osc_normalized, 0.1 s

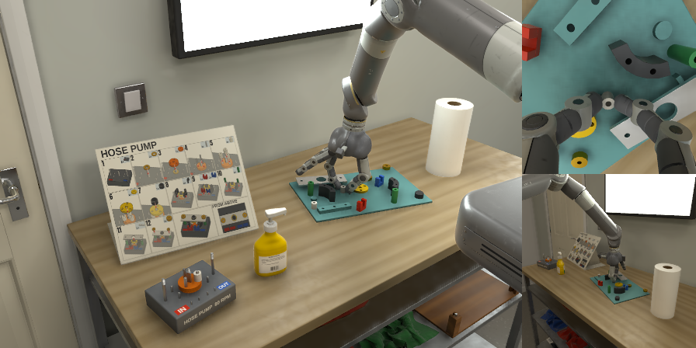R 703 -23 863, 7 5 -100, 83 56 9, 11, tips 0 -19 176, 30 125 157, 0 15 179, -30 124 157. Base. Camera -308 716 1535, 80 -38 -46, -44 -90 -1

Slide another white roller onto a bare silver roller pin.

[0.000, 0.000, 0.000, 0.000, 0.000, 0.000, 1.00, 0.000, 0.025, -0.012, 0.000, -0.017, 0.012, 0.000, -0.039, -0.019, 0.000, -0.012, 0.013, 0.000, 0.000, 0.000]
